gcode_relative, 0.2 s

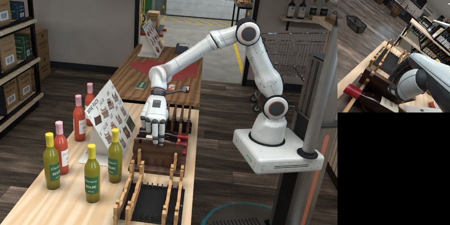R 585 26 149, 0 4 -100, 30 95 4, 5, tips 22 54 176, 33 80 178, 10 81 177, -14 61 79, -31 60 72. Base. Camera 849 1362 897, -20 -89 -41, -98 19 6

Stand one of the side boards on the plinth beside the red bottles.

G91 G1 X-0.3 Y0.0 Z-1.2 A0.0 B0.0 C0.0 S0.0
M100 (thumb) -4.6 -37.9 16.9
M100 (index) 3.6 20.9 8.1
M100 (middle) 2.4 19.5 9.4
